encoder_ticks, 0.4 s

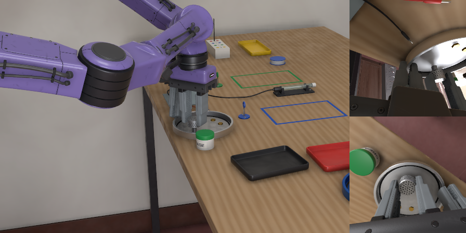R joints 71 8 105 63 31 113 155, 574 -7 37, 0 0 -100, -65 76 0, 29. L joints 103 15 39 66 6 -69 65, 554 66 25, -25 -50 -83, 62 -74 26, 7. Torso joints 713. Camera 240 -1170 534, 22 90 -38, 97 -26 -4
2860,2134,3246,2764,2398,3333,3807,29,3224,2221,2493,2795,2119,1258,2790,7,713

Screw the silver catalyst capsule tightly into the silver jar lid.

2866,2134,3236,2762,2412,3326,3688,39,3223,2221,2493,2795,2119,1260,2790,7,713
